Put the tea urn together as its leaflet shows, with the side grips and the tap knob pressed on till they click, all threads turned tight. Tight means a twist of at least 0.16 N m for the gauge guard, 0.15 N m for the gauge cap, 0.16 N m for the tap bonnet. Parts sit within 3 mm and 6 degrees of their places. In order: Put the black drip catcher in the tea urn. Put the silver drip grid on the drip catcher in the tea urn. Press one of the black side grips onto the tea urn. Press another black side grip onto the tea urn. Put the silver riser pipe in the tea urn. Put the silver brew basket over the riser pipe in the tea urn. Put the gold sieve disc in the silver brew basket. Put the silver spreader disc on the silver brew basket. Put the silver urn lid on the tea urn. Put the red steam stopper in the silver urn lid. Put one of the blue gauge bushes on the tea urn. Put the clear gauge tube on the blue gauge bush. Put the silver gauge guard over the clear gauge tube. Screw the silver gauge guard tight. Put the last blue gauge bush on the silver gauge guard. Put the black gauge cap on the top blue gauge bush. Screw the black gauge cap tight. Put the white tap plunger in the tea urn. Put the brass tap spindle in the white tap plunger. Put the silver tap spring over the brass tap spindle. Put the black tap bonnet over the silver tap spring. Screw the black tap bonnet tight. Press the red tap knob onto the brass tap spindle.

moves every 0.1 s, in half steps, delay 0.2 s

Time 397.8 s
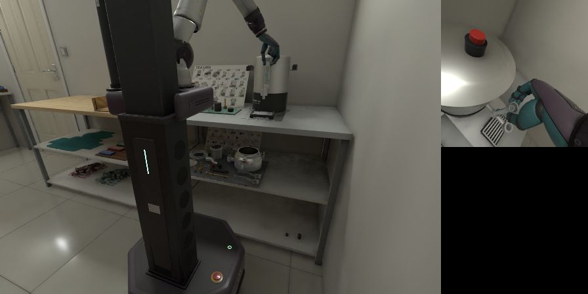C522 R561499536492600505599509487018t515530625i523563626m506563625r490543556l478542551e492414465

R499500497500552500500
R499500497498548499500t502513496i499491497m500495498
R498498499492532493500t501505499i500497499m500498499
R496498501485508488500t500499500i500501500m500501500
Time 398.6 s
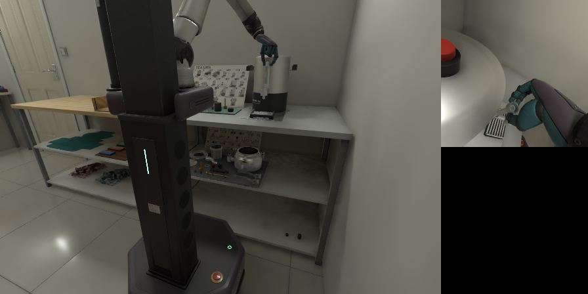C522 R561499537499600501588502452022t514528624i524565626m506565625r490543556l478542551e493417474

R499498497501398498500t501500500r500498504l500499503
R498498499501402498500t501504500i501496500m500497500r500497510l501498509
R499496497503434499500t501506499i500497499m500499500r500498508l501498507
R501496498503476499500t500503500i500497500m500498500l501499505
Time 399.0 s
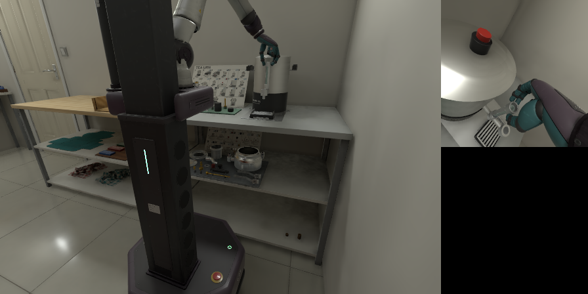C522 R561499536500600500600500501027t514526624i523568626m506567625r490542558l478541552e490413464

R501498498502536501500t500506498i500497499m500498499l500500501
R500498500500586500500t501512497i499494499m500495499r500500497l500501498e509518558
R500498500500622500500t501516495i499493498m500494498l501500497
R501498498500638500500t502516495i499492498m500494498r500500497l501501497
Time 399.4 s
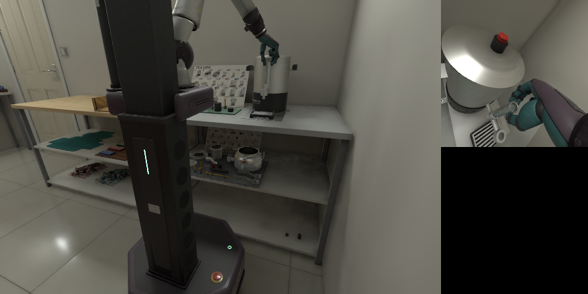C522 R561499536500600500597500523021t515529624i524565625m506565625r490540566l479539559e490411460

R501498498501644498500i499493498r500500497l501501498
R499498497498644499500t504514496i499494498m500495498r500500497l500500498e547574609
R499498497498644499500t504513496i499496498m500496498r500500497l500500498
R499498496497636501500t503509498i499497499m500497499
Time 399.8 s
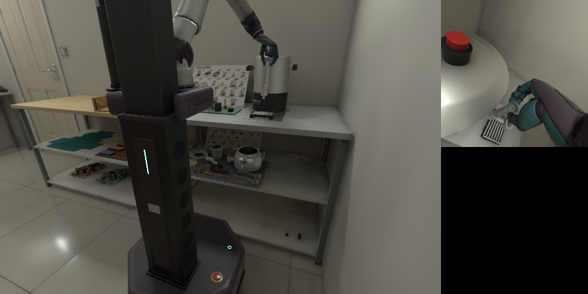C522 R561499537499600501589501454018t513530624i524563625m506563624r490540562l479540556e493417474

R499498497497596501500t501503500i500499500m500499500r500500501l500501500
R499498496497542501500t499499500i500501500m500501500l500500501
R499498496500472500500t500498500i500502500m500503500
R499498496500416500500i500502500e468444446
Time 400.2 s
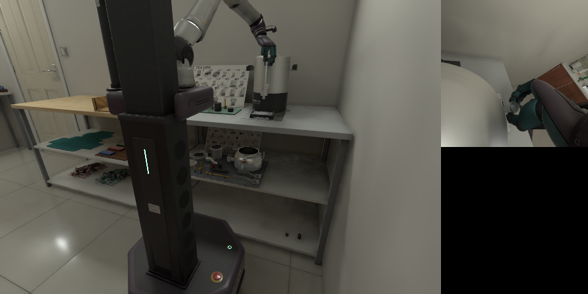C522 R561499537500600501534500406019t513529624i524564625m506564625r490540560l479540554e501430489

R499498497500380500500m500501500l501500501
R497498497500364500500
R496498499501356498500
R496498499501354498500
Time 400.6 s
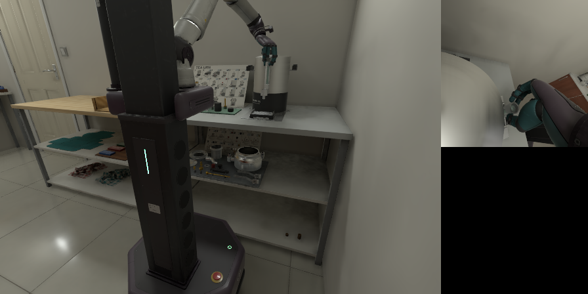C522 R562499536500600501561501420025t513526624i524566625m506566625r490540561l479540555e497424484

R497498497501354498500t499501499e472452391
R497498497501364498500t501501500m500500501r500500505l500499504
R499496497501404496500t502505499i500499500m500499500r500501504
R499496497501458496500t503511498i499496499m500496499r500501501l500500501
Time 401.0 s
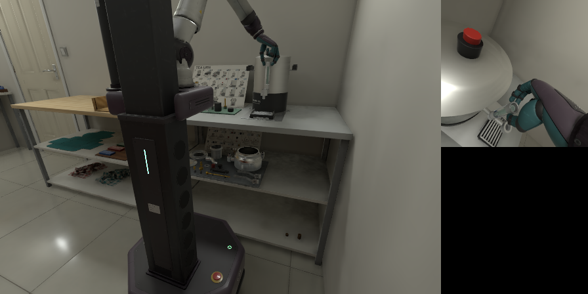C522 R561499536499600500599501489024t513527624i524566625m506566625r490540561l479540555e491413467

R498498499501528498500t502517495i499492498m500493497r500500497l500500497
R500498500500586500500i499492498r500500497
R500498500500622500500t502516496i499491498m499494498r500500497l501500498e518532587
R500498500501638498500r500500497l501501498
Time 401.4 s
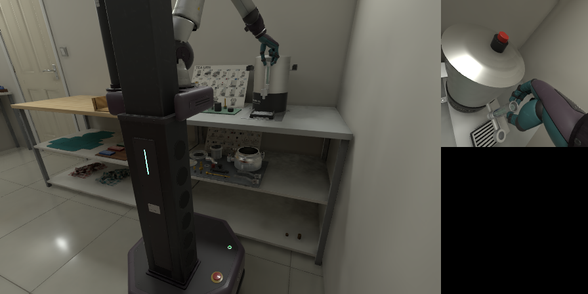C522 R561499536500600500597500523019t515531623i524565625m506564624r490540563l479540557e490411460

R501498498501644498500t503516495l501501498
R501498498499644497500t504515495i499493498r500500497l500500498
R501498496498646499500t504513496i499495498m500496498l500500498e554586606
R499498496498636499500t503509498i499497499m500497499
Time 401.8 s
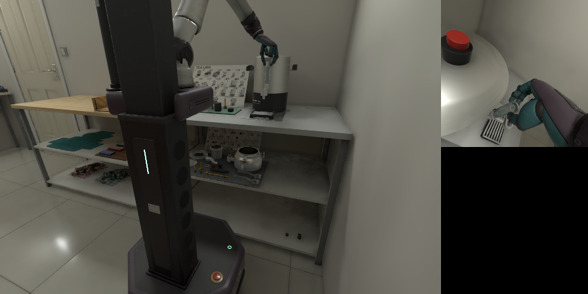C522 R561499536499600501589501454018t513531624i524564625m506564624r491540560l479540554e493417474

R499498496497596501500t501503500i500499500m500499500r500500501l500500501
R499498496497542501500t500499500i500501500m500501500
R499498496499472502500t500498500i500503500m500503500
R499498496500416500500
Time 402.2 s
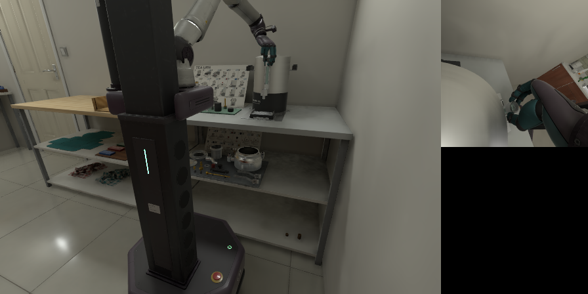C522 R561499537501600501534500406020t513530624i524564625m506564625r491540558l479540553e500430489

R499498497500380500500i500501500m500501500e456426419
R499498497501364498500
R499498497501358498500m500499500
R496498499499356497500t500501499
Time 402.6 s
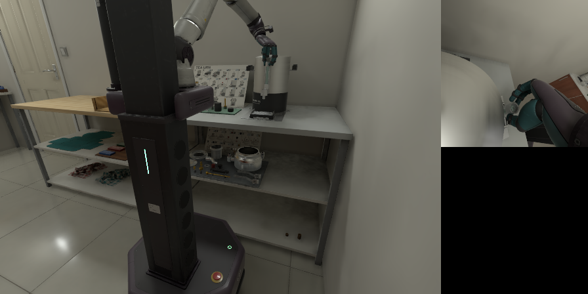C522 R561499536500600501561501421025t513527624i524567625m506567625r491540559l479540554e497424484

R496498499499354497500
R497498497501362498500t502501500i500497500m501498501r499500507l500499506
R499496497501404498500t502504500i499499500m501500500r499500506l500499505
R499496496501458496500t502510498i499497499m500497499r500501502l500500502
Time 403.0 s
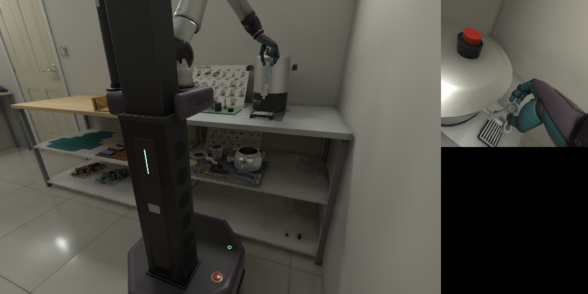C522 R561499536499600500599501489024t513527624i524567625m506566625r491540559l479540554e491414467

R500498500501530498500t502517495i499494498m500494497r500500497l501500497e504504514
R500498500502586501500t501516495i499492498m500494497r500500497l501501497
R500498500502622501500t502516496i499492498m500493498r500500497l501501498
R503498499501638498500i499492498r500500497l500501498
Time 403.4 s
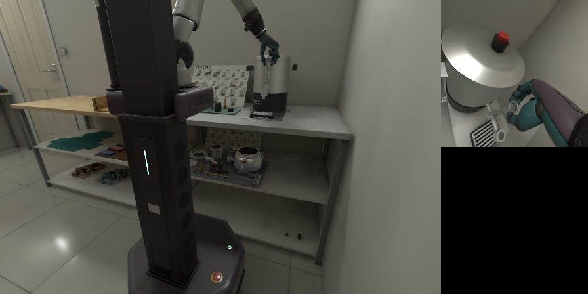C522 R561499536500600500597500523019t515530623i523565625m506564624r490540563l479539557e489411460

R501498498499644497500l500500498
R501498498499644497500i499494498m500495498r500501497l500500498e547574609
R501498498498646499500t504514496i499495499m500496499l500501498
R501498498498638499500t505512497i499496499m500497499r500501498l500501498
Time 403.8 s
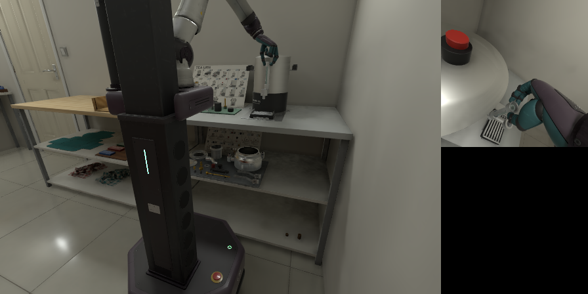C522 R561499536499600501589501454018t513530624i524564625m506563624r490540560l479540554e493417474

R499498497497600501500t505511497i499497499r500501498l500501498
R499498496498556499500t505509498m500497499
R499498496t504508498m500498499r499501499
R501498496500508500500r499502499
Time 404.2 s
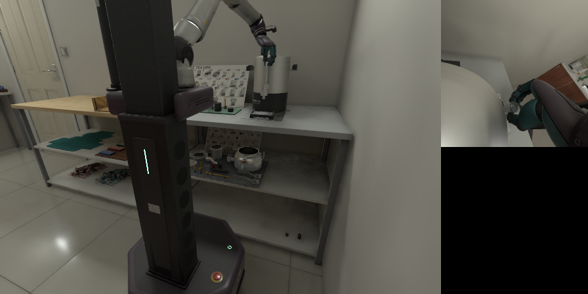C522 R561499537500600500534500406019t513530624i523564625m506564625r490541557l478541552e501430489

R501498496t503509498
Rt503510497m500497499
R501498496500500500500t501505499i500498500m500498500r500499500
R501498496500496500500t501500500i501500500m500499500r500499500
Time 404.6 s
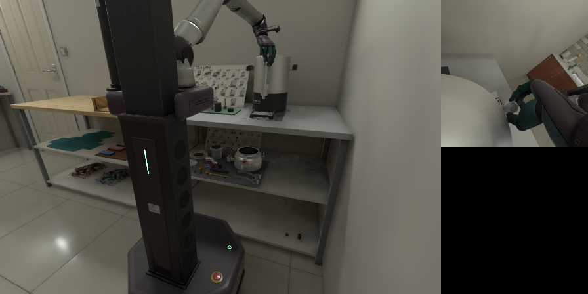C522 R561499537500600500524500403019t515530624i523565625m506564625r490543556l478542551e502432491

R501498496500470500500t500498500i500502500m500502500
R501500496500428500500t500498500m500503500
R501500498500390500500e457428428
R499498497500368500500i500499500
R497498497501358498500i500499500
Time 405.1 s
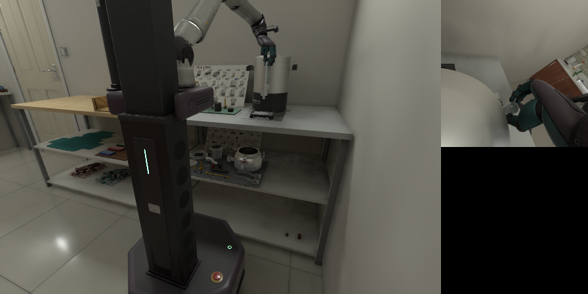C522 R561499536500600500538500408024t514527624i523566625m506565625r490542556l478542551e500429489

R497498497501356498500
R496498499501356498500
R496498499501356498500t500502500e480458393
R497496497501382496500t501503499m500499500r500498510l501497509
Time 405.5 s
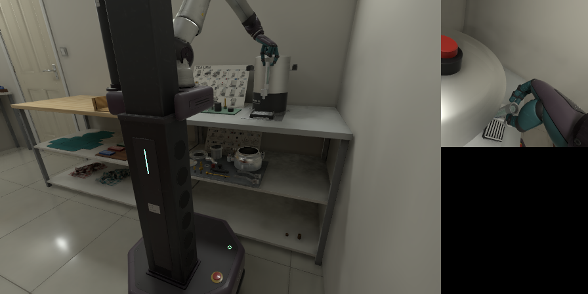C522 R562499536499600500591501460025t514526624i523566625m506567625r490542556l478542551e493417473

Rt501509498i500497499m500496499r500498509l501498507
R499496497501494498500t501515496i499494499m500493498r500500503l501500503
R500498500500560500500t502518495i499492498m499493497r500500497l501500497
R500498500500606500500r500500497l501500498
